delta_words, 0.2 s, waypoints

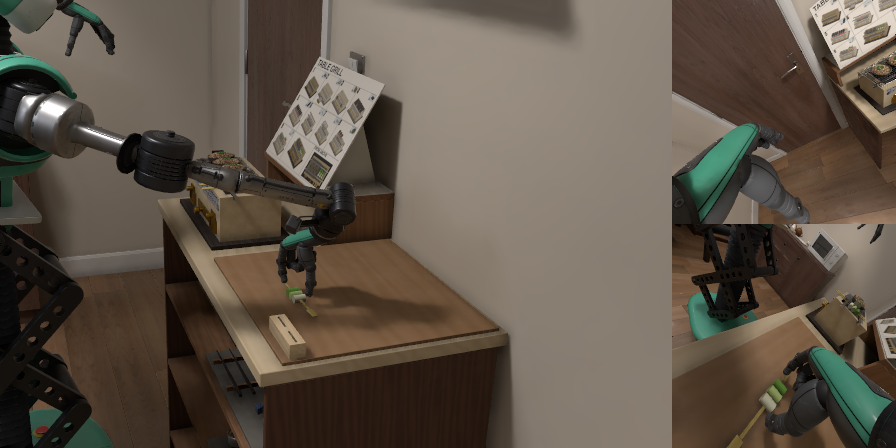R -50 663 1455, -1 100 -1, -67 0 74, 41, tips 15 9 124, 15 85 125, 6 44 74, -10 40 66, -21 39 60. L -666 336 2225, 0 100 0, -85 0 -53, 96, tips 15 12 123, 21 -106 124, 4 -106 125, -13 -107 122, -28 -104 102. Base. Camera 1525, 2 34 94, 100 -5 0

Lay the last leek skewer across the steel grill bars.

R down 16 tipaway 0 open 1t500500500i500500500m500501499r500500500l500500499 L right 0 B500500500
